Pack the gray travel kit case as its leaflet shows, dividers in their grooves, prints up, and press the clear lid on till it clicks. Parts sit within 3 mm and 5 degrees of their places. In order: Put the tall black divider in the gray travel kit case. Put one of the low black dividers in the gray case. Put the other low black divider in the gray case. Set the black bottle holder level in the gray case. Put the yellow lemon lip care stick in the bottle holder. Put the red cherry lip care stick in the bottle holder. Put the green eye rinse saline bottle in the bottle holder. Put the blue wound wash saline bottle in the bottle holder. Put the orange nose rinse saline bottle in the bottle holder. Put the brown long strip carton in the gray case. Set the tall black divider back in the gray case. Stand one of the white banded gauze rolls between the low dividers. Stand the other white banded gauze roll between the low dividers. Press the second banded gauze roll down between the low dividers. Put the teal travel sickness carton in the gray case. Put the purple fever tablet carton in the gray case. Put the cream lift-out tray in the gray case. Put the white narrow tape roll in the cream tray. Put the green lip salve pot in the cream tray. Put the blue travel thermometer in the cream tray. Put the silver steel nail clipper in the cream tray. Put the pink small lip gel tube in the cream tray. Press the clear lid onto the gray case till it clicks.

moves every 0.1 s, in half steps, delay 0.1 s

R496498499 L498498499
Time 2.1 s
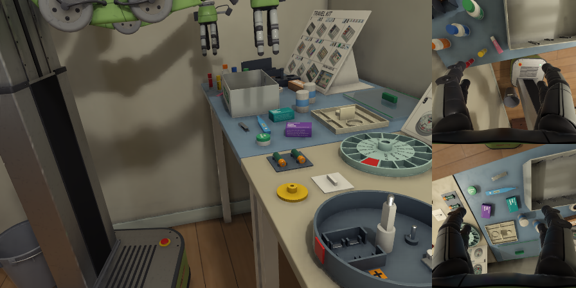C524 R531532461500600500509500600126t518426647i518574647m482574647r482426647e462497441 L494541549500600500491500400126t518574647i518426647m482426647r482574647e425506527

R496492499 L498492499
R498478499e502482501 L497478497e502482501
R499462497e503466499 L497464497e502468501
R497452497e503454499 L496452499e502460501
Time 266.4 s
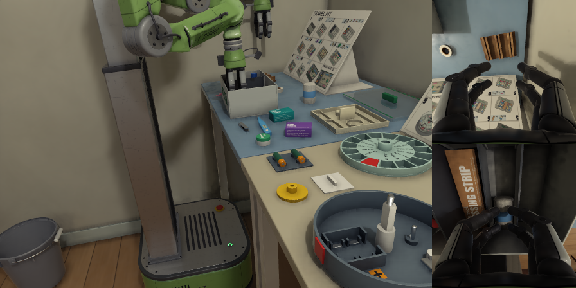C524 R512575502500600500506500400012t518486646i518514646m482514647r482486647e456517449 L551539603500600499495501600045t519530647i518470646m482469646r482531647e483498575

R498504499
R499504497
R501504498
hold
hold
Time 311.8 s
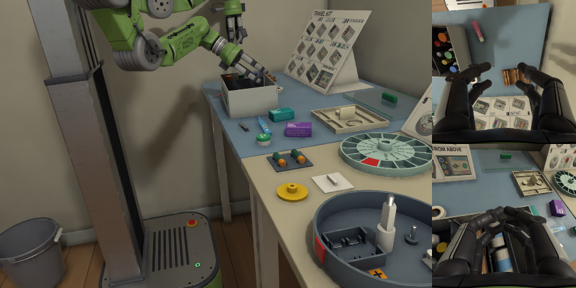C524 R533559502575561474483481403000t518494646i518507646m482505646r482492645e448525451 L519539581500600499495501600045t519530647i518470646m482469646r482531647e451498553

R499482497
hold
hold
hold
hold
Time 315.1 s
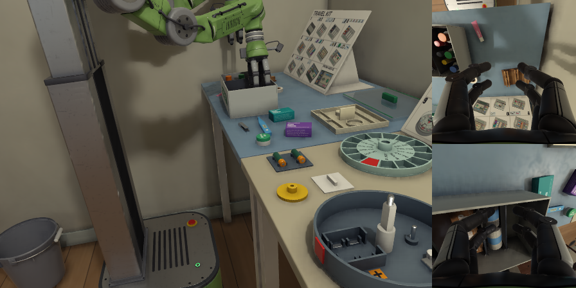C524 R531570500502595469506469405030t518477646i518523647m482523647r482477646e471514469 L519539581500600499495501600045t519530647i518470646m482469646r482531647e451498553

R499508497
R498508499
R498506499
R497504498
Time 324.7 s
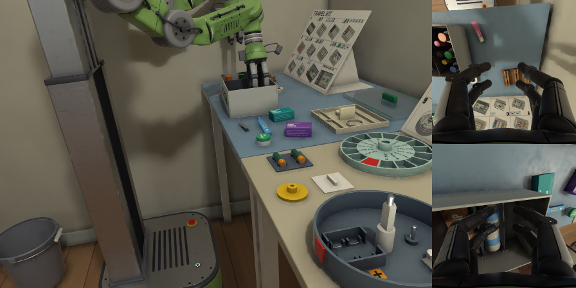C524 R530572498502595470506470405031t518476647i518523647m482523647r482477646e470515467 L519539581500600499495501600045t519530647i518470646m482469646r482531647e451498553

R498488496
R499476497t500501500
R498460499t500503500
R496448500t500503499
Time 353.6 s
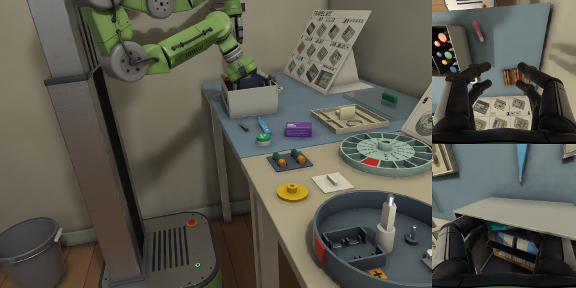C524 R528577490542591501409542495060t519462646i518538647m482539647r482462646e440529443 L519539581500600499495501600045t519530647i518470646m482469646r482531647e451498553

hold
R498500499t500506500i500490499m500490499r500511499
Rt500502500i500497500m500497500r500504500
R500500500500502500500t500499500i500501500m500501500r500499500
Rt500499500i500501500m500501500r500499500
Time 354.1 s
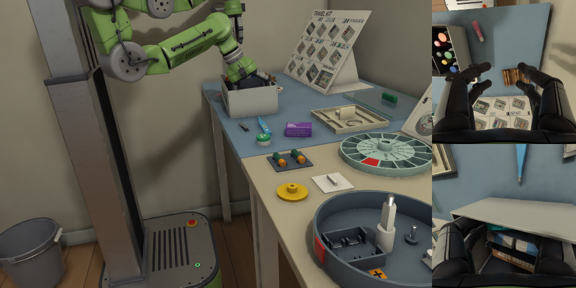C524 R528577490542591501409542495061t519461647i518538647m482539647r482462647e440529443 L519539581500600499495501600045t519530647i518470646m482469646r482531647e451498553

Rt500498500i500502500m500502500r500498500
Rt500498500i500502500m500502500r500498500
Rt500495500i500505500m500505500r500495500
Ri500504500m500506500
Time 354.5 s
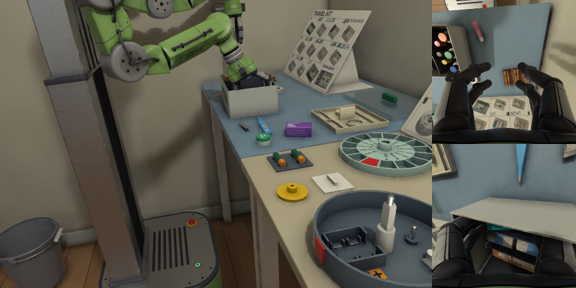C524 R528577490542591501409542495066t519459647i518541647m482541647r482460647e440529443 L519539581500600499495501600045t519530647i518470646m482469646r482531647e451498553

Rt500496500m500506500r500497500
Rt500497500m500505500
Rm500505500
hold
Rm500504499
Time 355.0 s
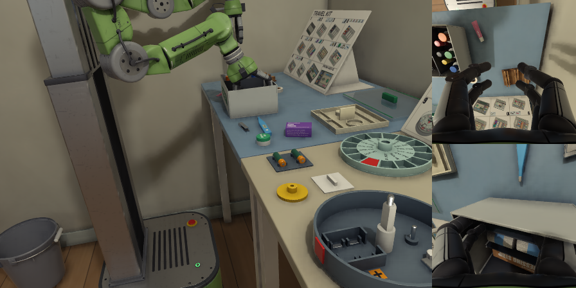C524 R528577490542591501409542495074t519454647i518544647m482546647r482456647e440529443 L519539581500600499495501600045t519530647i518470646m482469646r482531647e451498553

Rt499500499m500503499
hold
Rt500501500i500498500m500499500r500502500
R497496501t500506501i500492500m500491500r500508500
R497486501t501510500i500487499m500486499r500513499
R497472501t500507499i500491499m500489499r500508499
R498452499t500502500i500499500m500497500r500501500
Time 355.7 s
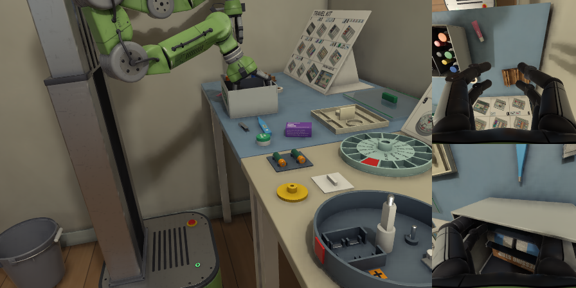C524 R528576490542591501409542495062t518459647i518538646m482540646r482462647e440529443 L519539581500600499495501600045t519530647i518470646m482469646r482531647e451498553

R500434500t500497500i500504500m500502500r500496500
R500426500t500496501i500508501m500507501r500493501
R498430499t500494500i500509500m500509500r500491500
R498444499m500507500
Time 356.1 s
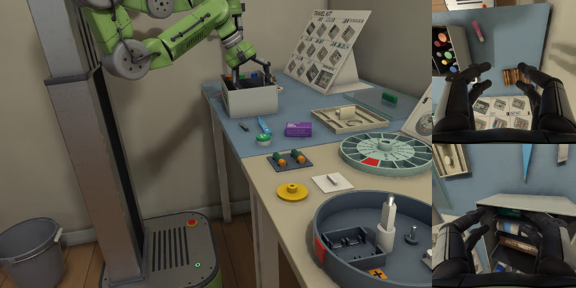C524 R528564490542591501409542495062t518460646i518538646m482538646r482462646e442528444 L519539581500600499495501600045t519530647i518470646m482469646r482531647e451498553

R498464499r500496500
R500482500
hold
hold
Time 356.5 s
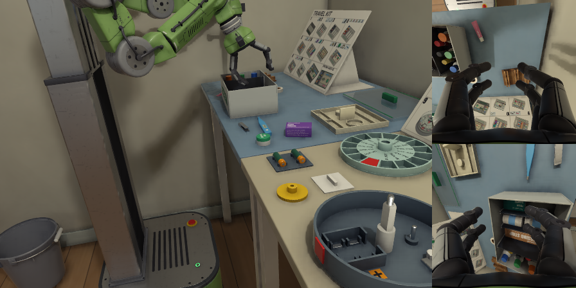C524 R528555490542591501409542496072t518456646i518544646m482544646r482456647e444527446 L519539581500600499495501600045t519530647i518470646m482469646r482531647e451498553

hold
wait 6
R511498471499506509500t500496500i500504500m500503500r500496500
R524498444500514519500
R534498427500518522500t500497500r500497500
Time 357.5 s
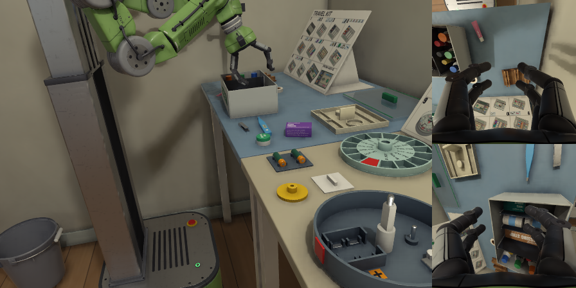C524 R529555488540592500408540497074t518455646i518545646m482545646r482455647e445526447 L519539581500600499495501600045t519530647i518470646m482469646r482531647e451498553

R543498418500516519500
R544498412501514517500
R541498410501514517500
R535498408501514517500
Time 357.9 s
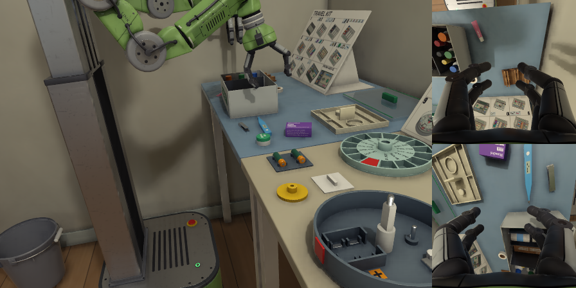C524 R537555470525597498404525508080t518452646i518548646m482547646r482452647e454524450 L519539581500600499495501600045t519530647i518470646m482469646r482531647e451498553

R527500406501516517500
R522508405501516517500
R519520410501516517500
R516540427502514515500
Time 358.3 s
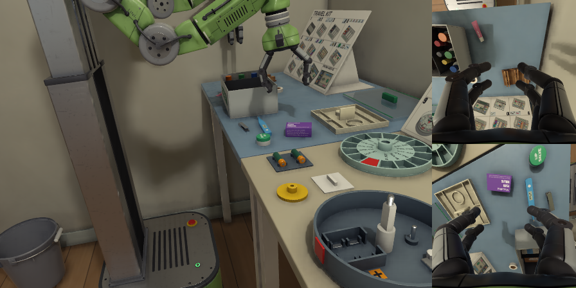C524 R544556450511599497403512520080t518452646i518548646m482547646r482452647e464521449 L519539581500600499495501600045t519530647i518470646m482469646r482531647e451498553

R513554449501512513500
R508546469501508510500
R504530483501506506500
R502514494
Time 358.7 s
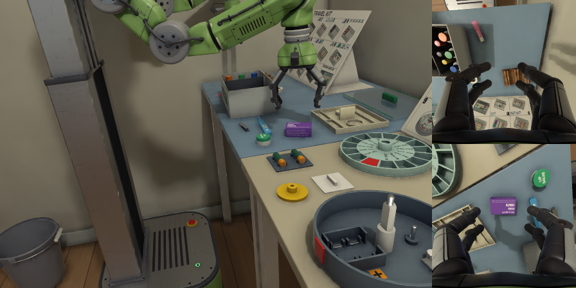C524 R547566438500600499404500528080t518452646i518548646m482547646r482452647e471521445 L519539581500600499495501600045t519530647i518470646m482469646r482531647e451498553

hold
R497500501498500499500
hold
hold
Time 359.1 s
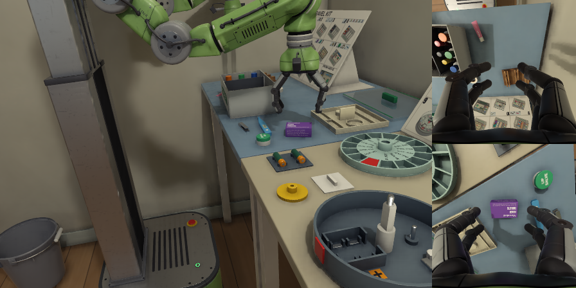C524 R547568437499600499405500530080t518452646i518548646m482547646r482452647e472521445 L519539581500600499495501600045t519530647i518470646m482469646r482531647e451498553

hold
hold
R497518501
R496538502
R498546503
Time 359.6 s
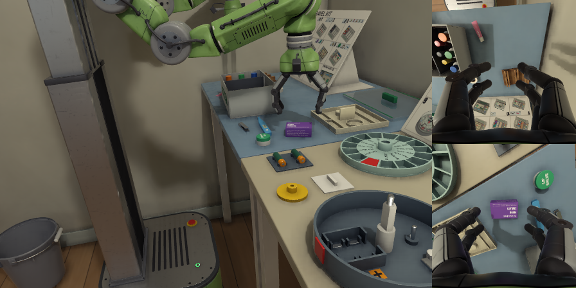C524 R547570437499600499405500530080t518452646i518548646m482547646r482452647e472521445 L519539581500600499495501600045t519530647i518470646m482469646r482531647e451498553

R499544502
R499536502
R497524501
R497512501
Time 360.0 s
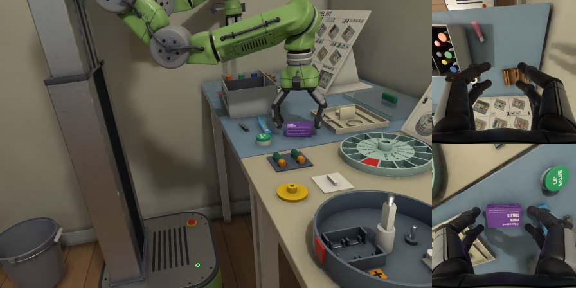C524 R547579438499600499405499530080t518452646i518548646m482547646r482452647e471524446 L519539581500600499495501600045t519530647i518470646m482469646r482531647e451498553

hold
hold
hold
Rt500506500i500494500m500494500r500505500
hold
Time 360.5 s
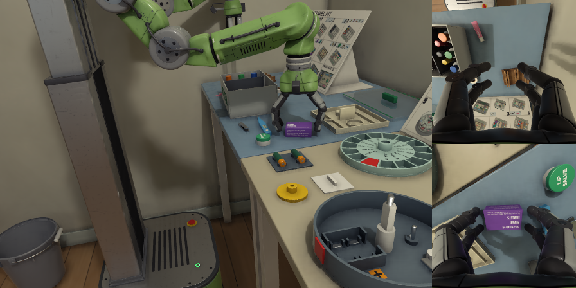C524 R547581438500600499405500530080t518452646i518548646m482547646r482452647e470524446 L519539581500600499495501600045t519530647i518470646m482469646r482531647e451498553

Ri500494500r500505500
Rt500505500i500495500m500495500r500505500
Rt500505500i500495500m500495500r500505500
Rt500505500i500495500m500495500r500505500
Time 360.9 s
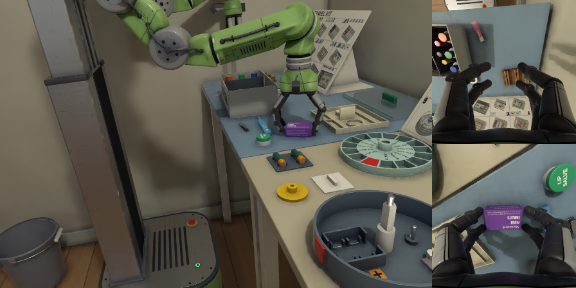C524 R547581438500600499405500530067t518458646i518542646m482541646r482458647e470524446 L519539581500600499495501600045t519530647i518470646m482469646r482531647e451498553

Rt500499500i500499500m500500501r500505500
Rt500503500i500496500m500496500
Rt500507499i500490499m500490499r500509499
Rt500508499i500488499m500488498r500510499
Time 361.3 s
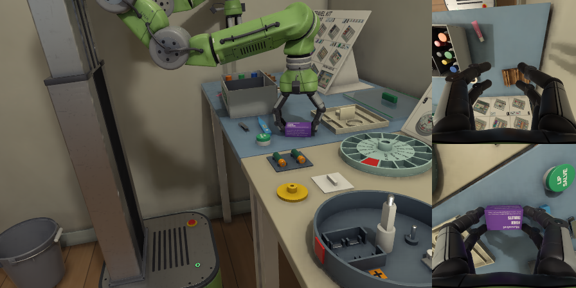C524 R547581438500600499405500530062t518461647i518539646m482539647r482461647e470524446 L519539581500600499495501600045t519530647i518470646m482469646r482531647e451498553

Ri500489499
hold
Rm500490499
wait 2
R496474502502498501500
R494444506501496503500
R494420510501496506500
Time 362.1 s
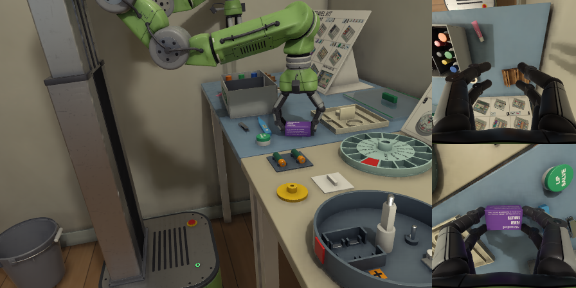C524 R547579438499600499404499529061t518461646i518538646m482538646r482461647e470524446 L519539581500600499495501600045t519530647i518470646m482469646r482531647e451498553

R491408518502494508500
R488404526502492511500
R487408535504492512500
R486426555504488517500
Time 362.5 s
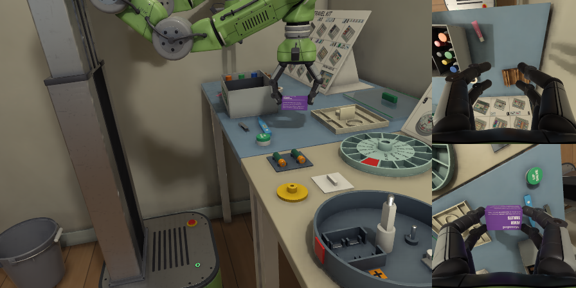C524 R545561442495600500403495525061t518461646i518538646m482538646r482461647e473517446 L519539581500600499495501600045t519530647i518470646m482469646r482531647e451498553

R482448576503486521500
R476472589505486522500
R472490593506486520500
R466496595504486519500
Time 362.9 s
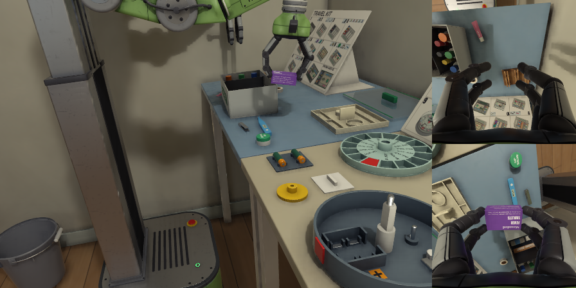C524 R541549457481598501403481515061t518461646i518538646m482538646r482461647e477502450 L519539581500600499495501600045t519530647i518470646m482469646r482531647e451498553

R460498593503486518500
R453500589503486518500
R446504582502486520500
R438510567502486520500
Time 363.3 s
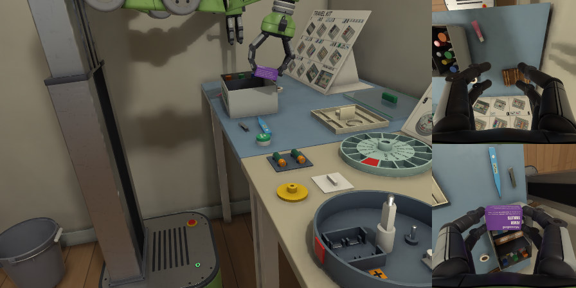C524 R532549477467595500406468505061t518461646i518538646m482538646r482461647e478494456 L519539581500600499495501600045t519530647i518470646m482469646r482531647e451498553

R437516547503486518500
R447516528502490515500
R464512512501494510500
R482508503501496506500
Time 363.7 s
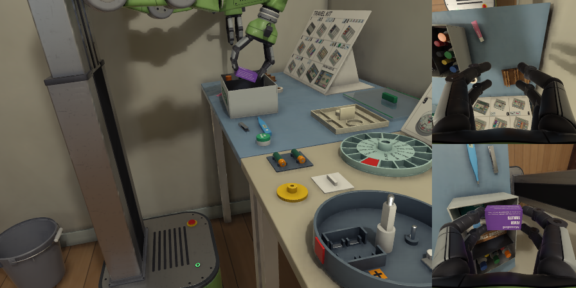C524 R519552488455589496411455495061t518461646i518538646m482538646r482461647e476491460 L519539581500600499495501600045t519530647i518470646m482469646r482531647e451498553

R493502500
hold
hold
hold
hold
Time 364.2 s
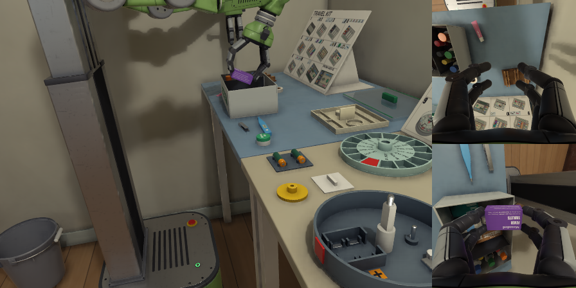C524 R517553489453588496412453494061t518461646i518538646m482538646r482461647e476491461 L519539581500600499495501600045t519530647i518470646m482469646r482531647e451498553

hold
R498516499
R498532499e503520502
R497538498e503516502
R498536499e502516501
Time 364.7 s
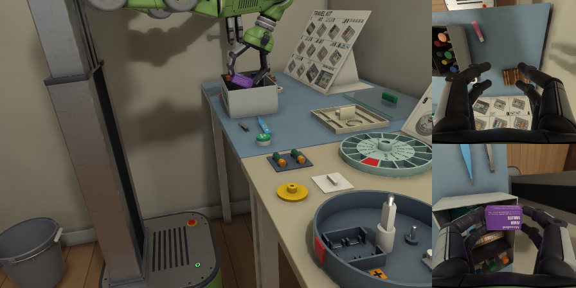C524 R517557489453588496412453494061t518461646i518538646m482538646r482461647e476493461 L519539581500600499495501600045t519530647i518470646m482469646r482531647e451498553

R498538499e502518501 Le502500501
R498538499
R497536498e504510500
R497534498500502500500e504512500 Le502496501
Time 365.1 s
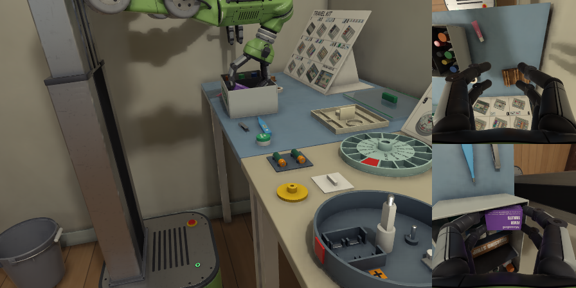C524 R517566489453588496412453494061t518461646i518538646m482538646r482461647e477497461 L519539581500600499495501600045t519530647i518470646m482469646r482531647e451498553

R498528499
R498522499
R498510499
hold
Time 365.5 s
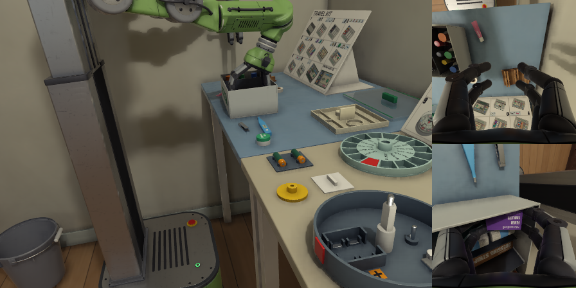C524 R517572489452588496412452494061t518461646i518538646m482538646r482461647e477499461 L519539581500600499495501600045t519530647i518470646m482469646r482531647e451498553

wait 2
Rt500504500i500495500m500495500r500505500
Rt500501500i500499500m500499500r500501500
Rt500499500i500501500m500501500r500499500
Rt500498500i500502500m500502500r500498500
Rt500498500i500502500m500502500r500498500
Rt500497500i500503500m500503500r500497500
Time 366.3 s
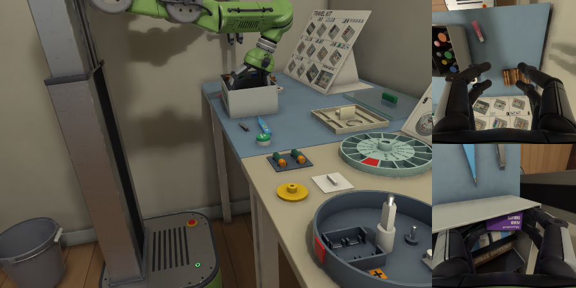C524 R517572489453588496412453494065t518459647i518540647m482540647r482459647e477500461 L519539581500600499495501600045t519530647i518470646m482469646r482531647e451498553

Rt500496500i500504500m500504500r500496500
Ri500503500m500503500r500497500
hold
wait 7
R498492499
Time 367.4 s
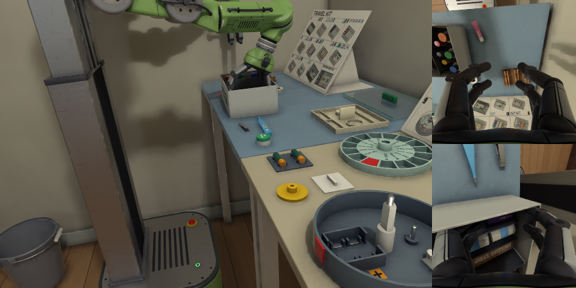C524 R517572489453588496412453494072t518456647i518544647m482544647r482456647e477500461 L519539581500600499495501600045t519530647i518470646m482469646r482531647e451498553

R498478499
R498456499
R498434499
R497434498500500500500
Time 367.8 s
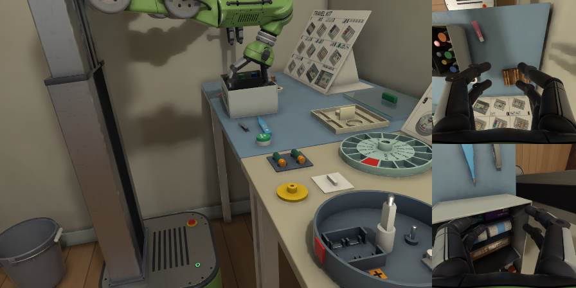C524 R517565489453588496412453494073t518455647i518544647m482544647r482455647e477497461 L519539581500600499495501600045t519530647i518470646m482469646r482531647e451498553

R498448499
R498468499
R500486500m500501500
hold
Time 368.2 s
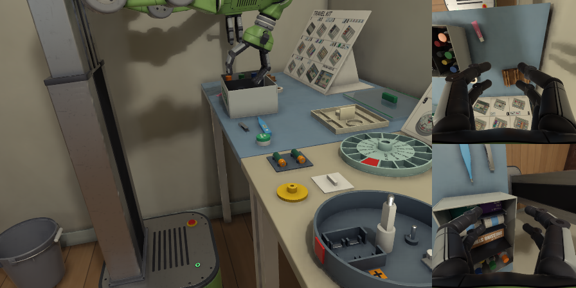C524 R517555489453588496412453494073t518455647i518544647m482544647r482455647e476490461 L519539581500600499495501600045t519530647i518470646m482469646r482531647e451498553

hold
hold
R497498498
hold
hold
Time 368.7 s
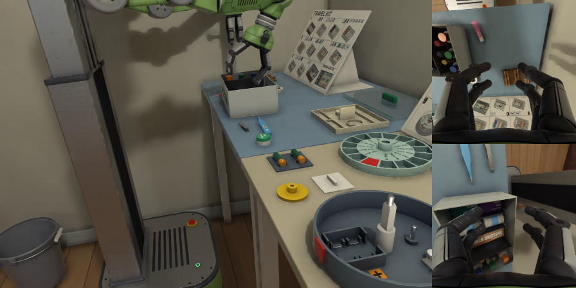C524 R517555489453588496412453494073t518455647i518544647m482544647r482455647e476489461 L519539581500600499495501600045t519530647i518470646m482469646r482531647e451498553

hold
hold
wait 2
R508500491499518494500t500506500i500494500m500494500r500505500
R522498483499536487500t500511500i500489500m500489500r500511500
